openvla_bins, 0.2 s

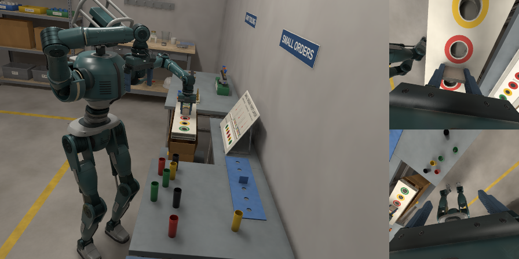R -228 -180 1170, -11 89 44, -57 31 -76, 110. L -56 -109 1805, -11 89 44, 99 10 4, 44. Base. Camera 1685, 12 -89 -44

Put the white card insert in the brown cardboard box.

128 128 128 128 128 128 255 125 153 140 128 128 128 78 128 128 128
